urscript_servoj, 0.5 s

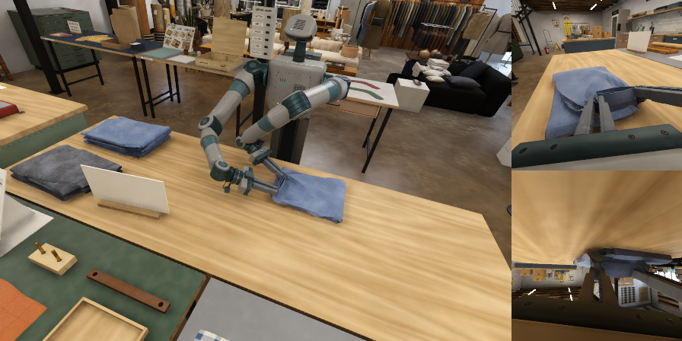R joints 59 17 -63 62 -55 71 -77, 648 72 879, -29 89 -35, -96 -27 11, 10. L joints 96 -19 -135 92 -88 112 3, 523 76 879, 31 88 -35, 95 -29 10, 11. Torso joints 683. Base. Camera 1477 195 1617, -77 -20 -61, -31 95 8
servoj([1.0311, 0.3049, -1.1079, 1.0788, -0.9537, 1.2468, -1.3451]) # right
rq_move(234) # right
servoj([1.6772, -0.3286, -2.3644, 1.6008, -1.5273, 1.9564, 0.0603]) # left
rq_move(234) # left
set_torso([0.683])
set_base([0.000, 0.000, 0.0000])

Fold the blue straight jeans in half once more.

servoj([1.0188, 0.3164, -1.1022, 1.0801, -0.9490, 1.2475, -1.3551]) # right
rq_move(239) # right
servoj([1.6603, -0.3488, -2.3697, 1.5699, -1.5296, 1.9619, 0.0471]) # left
rq_move(239) # left
set_base([0.000, 0.000, -0.0003])
